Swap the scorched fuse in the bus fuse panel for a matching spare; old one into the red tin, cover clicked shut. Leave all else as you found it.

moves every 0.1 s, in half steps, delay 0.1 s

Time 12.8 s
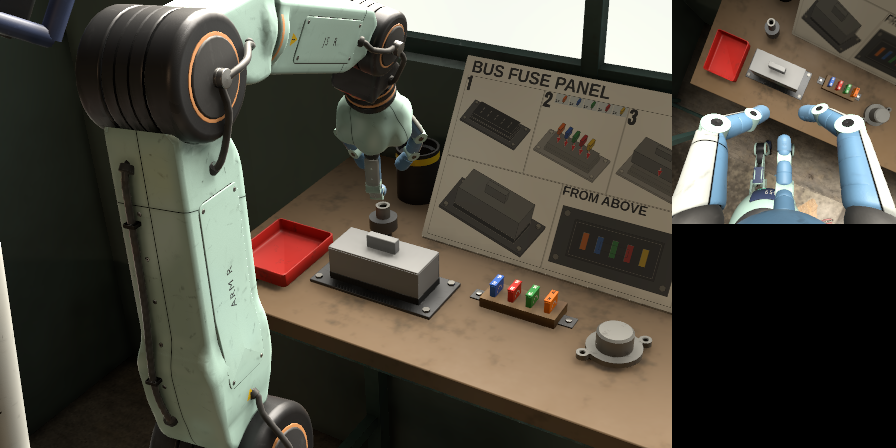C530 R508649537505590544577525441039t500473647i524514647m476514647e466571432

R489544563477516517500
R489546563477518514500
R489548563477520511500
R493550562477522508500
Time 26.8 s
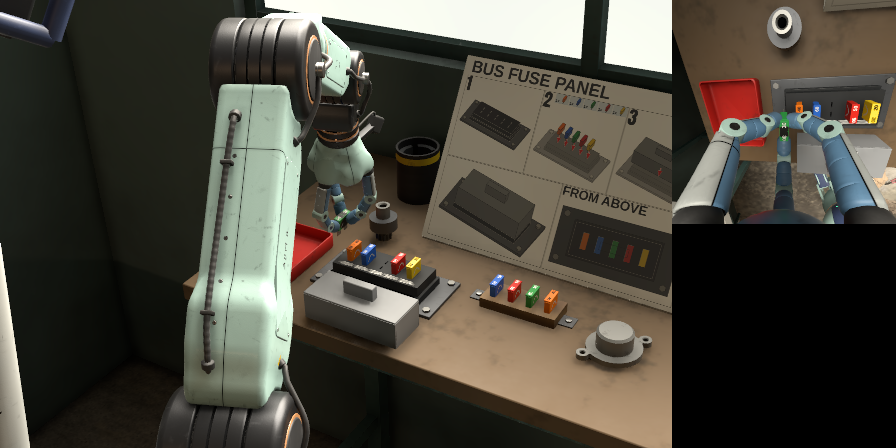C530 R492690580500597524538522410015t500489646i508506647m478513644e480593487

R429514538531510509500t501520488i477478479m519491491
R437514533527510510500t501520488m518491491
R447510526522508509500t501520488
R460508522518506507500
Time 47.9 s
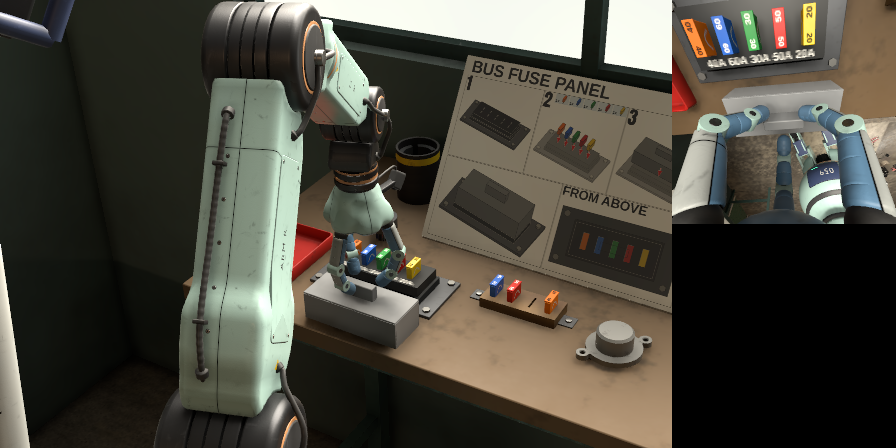C530 R500696547500600500537500407039t500472646i524514647m476514646e482587478

hold
hold
Rt500504501i495497500m503498501
hold
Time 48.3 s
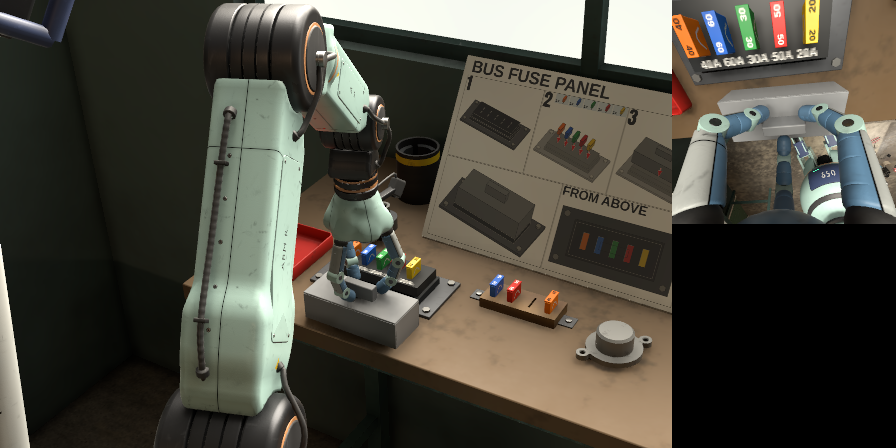C530 R500699546500600500536500407039t500472646i524514647m476514646e482587478

Rt500505500i495497500m504498500
Rt500506500i495497500m505497500
Rt500506500i495497500m505497500
Rt500506500i495497500m505497500
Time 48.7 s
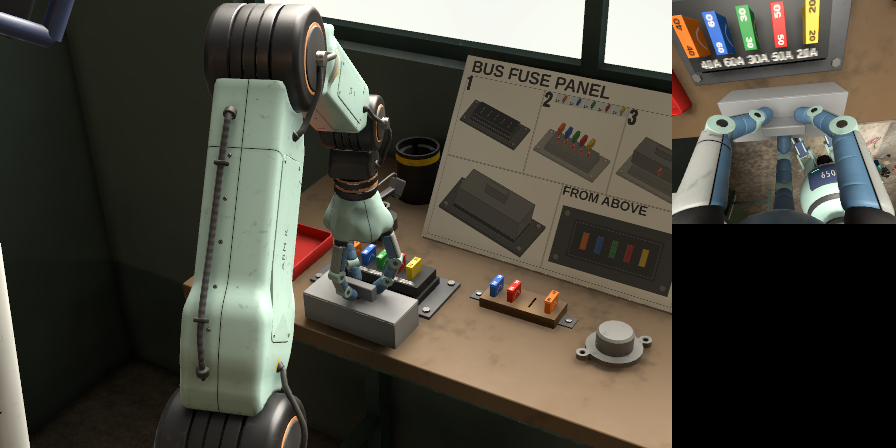C530 R500699547500600500536500407028t500478647i519511647m480511647e482587478

Rt500506500i494497500m505497500
Rt500506499i494497499m501500499
Rt500506500i493497499
Rt500501500i492497499
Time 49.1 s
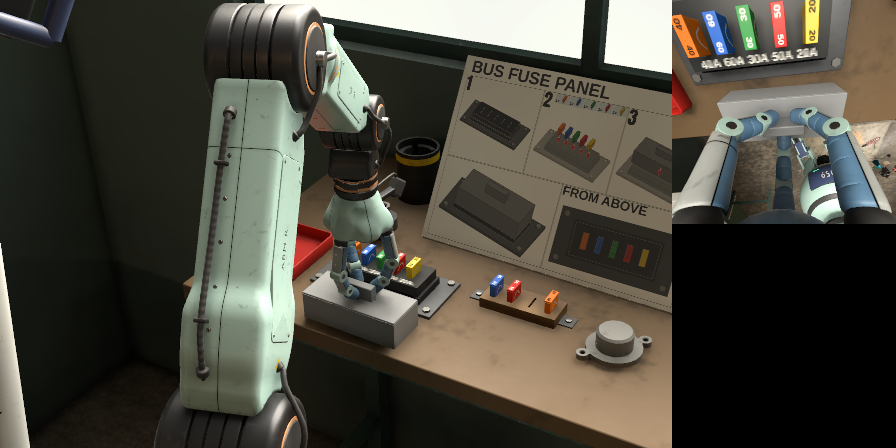C530 R500699546500600500536500407018t500485647i515507648m483510648e482587478

Ri493497499
Ri493497499
Rt500502499i496499498m503499499
Rt500510495i487494492m513493494
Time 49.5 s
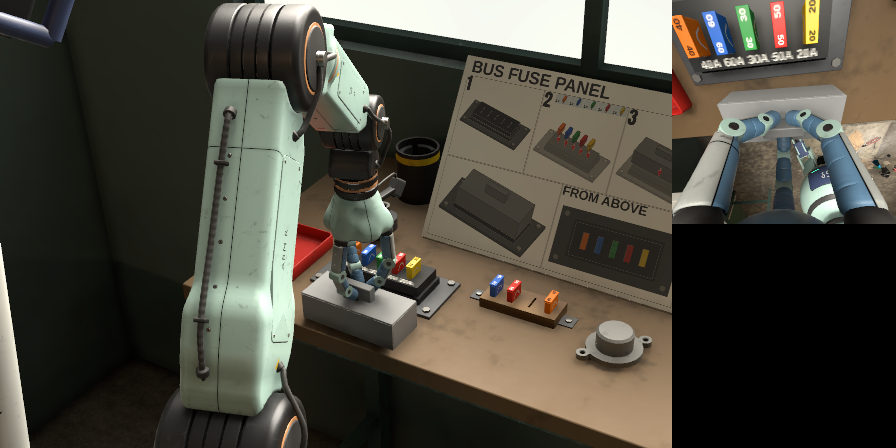C530 R500699547500600500536500407014t500487647i510504648m481511647e482587478

Rt500517491i478489484m522488487
Rt500520488i474486479m528484482
Rt500518489i476488481m528484482
Rt500517490i476489482
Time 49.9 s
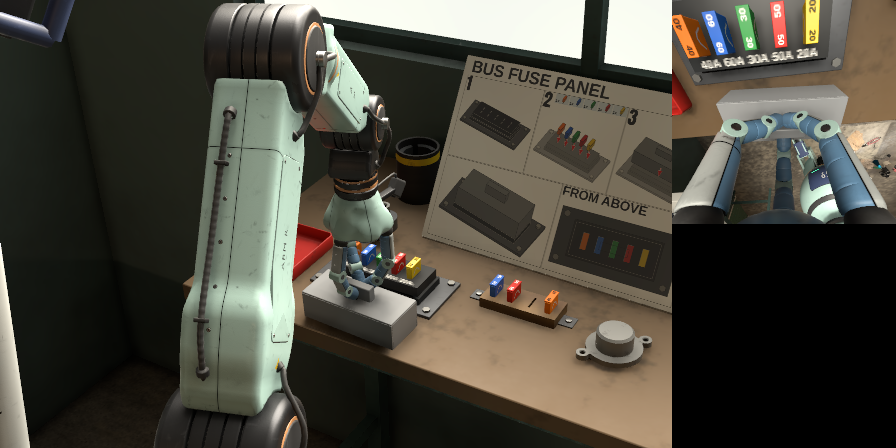C530 R500699547500600500536500407007t500492645i506501645m483510646e482587478

Rm527484482
Ri476490482
hold
R500498500
R501486501
R501472501
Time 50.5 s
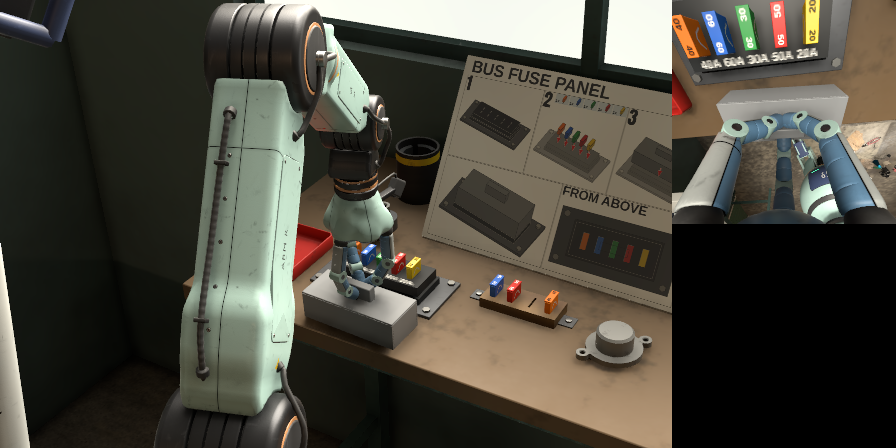C530 R500699547500600500536500407006t500492645i506501645m483510646e482587478

R500454500
R500440503
R507434521
R515438541500498497500
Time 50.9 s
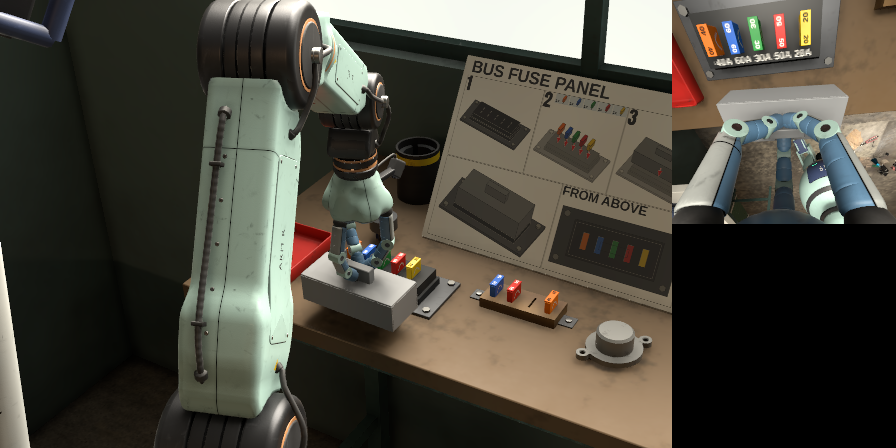C530 R500690547500600500536500407006t500492645i506501645m483510646e481584474

R521462565500496497500i476491483m527483482
R525488578500496497500
R524502574499498496500
R519506560500498497500
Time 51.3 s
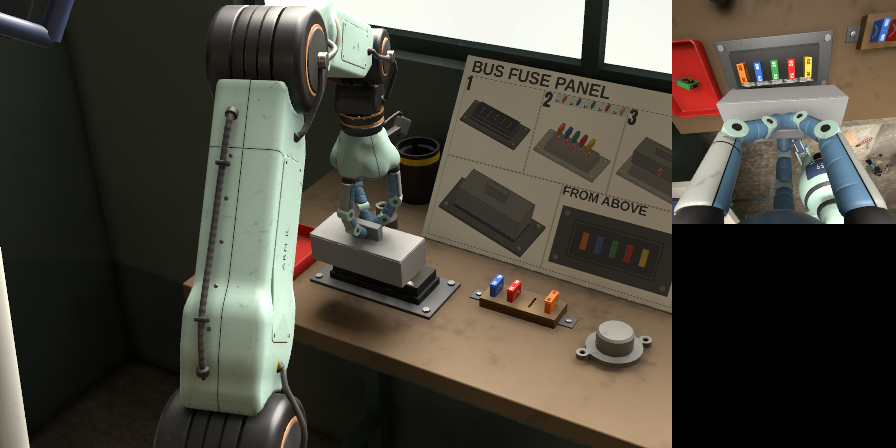C530 R505681560502600500538499408006t500492645i506502645m483510646e483589481

R512516538501498499500
R508528520501498499500
R503530509
R500524503
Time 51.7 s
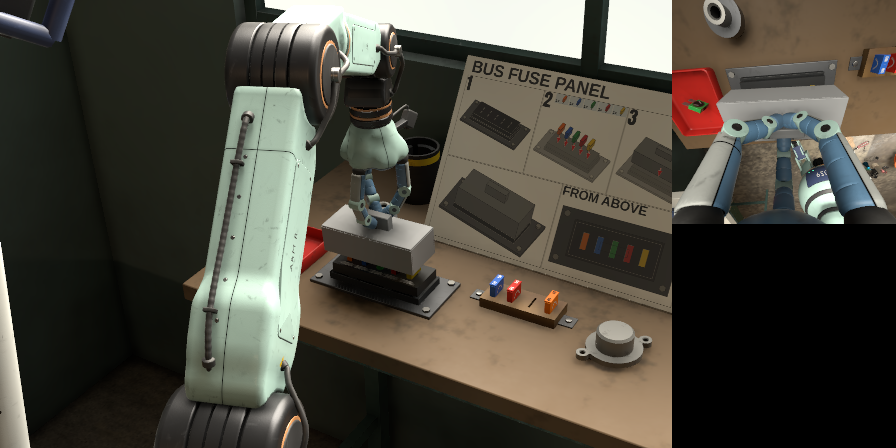C530 R508684569503600500540498408006t500492645i506502645m483510646e485596489

R500514500i476492483m526483482
hold
hold
hold
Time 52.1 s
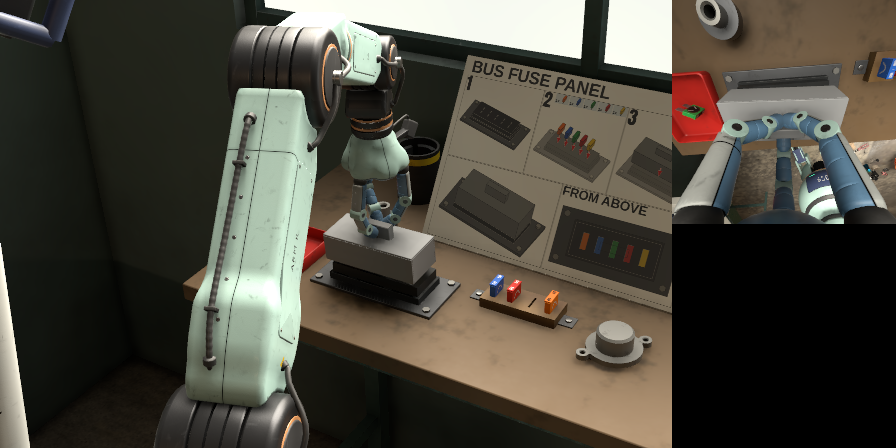C530 R508688569503600500540498408006t500492645i506502645m482510646e485597490

R499502499501500499500
R499506499501498499500
R497510500503496497500
R499510501501496499500
